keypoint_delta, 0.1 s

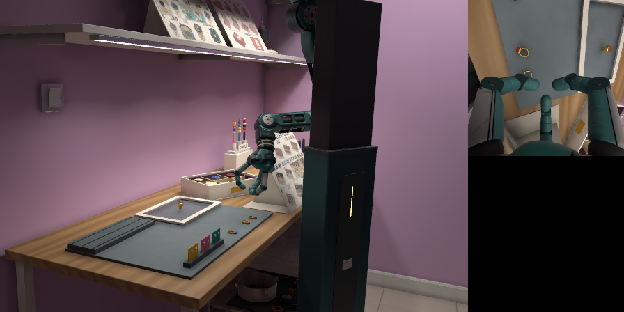R 56 389 1509, -39 92 -1, -50 -20 84, 24, tips 0 -21 137, 18 10 137, -18 10 137. Base. Camera 489, 0 17 98, 100 -2 0

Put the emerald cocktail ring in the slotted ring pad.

R523545485490497504495494516t500500500i500500500m500500500 B500500500
